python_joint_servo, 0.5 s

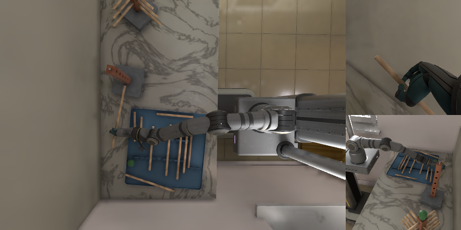R joints 0 79 21 50 30 -36 -44, 786 67 88, 65 -12 -75, 74 -13 66, 1, tips 15 29 90, 16 47 91, 5 38 52. Torso joints 571. Base. Camera 519 -45 1106, -3 3 -100, -100 0 3
arm.servo_j([0.002, 1.375, 0.371, 0.870, 0.532, -0.625, -0.770])
arm.gripper.move(0.001)
arm.move_thumb(0.015, 0.029, 0.090)
arm.move_index(0.016, 0.047, 0.091)
arm.move_middle(0.005, 0.038, 0.052)
torso.move(0.571)
base.move(0.000, 0.000, 0.000)

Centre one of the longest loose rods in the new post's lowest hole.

arm.servo_j([0.024, 1.367, 0.362, 0.887, 0.496, -0.612, -0.740])
arm.gripper.move(0.000)
arm.move_thumb(0.017, 0.045, 0.080)
arm.move_index(0.019, 0.031, 0.081)
